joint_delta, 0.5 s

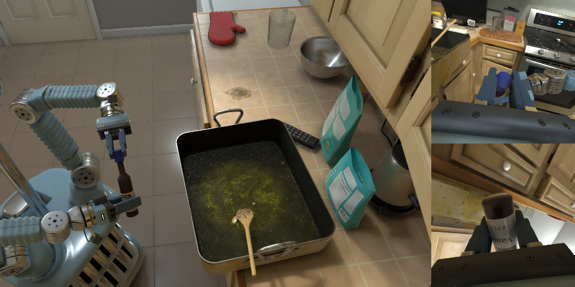R joints -48 -4 -14 119 77 16 -132, 445 57 925, 54 82 -19, -76 37 -54, 40. L joints 41 -35 28 109 76 69 101, 379 113 1055, 64 -76 -12, -77 -64 0, 25. Torso joints 243. Camera 902 -344 1820, -27 60 -75, 91 42 0

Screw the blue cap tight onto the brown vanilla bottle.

R500500499501503501496491 L497501506513507489488475
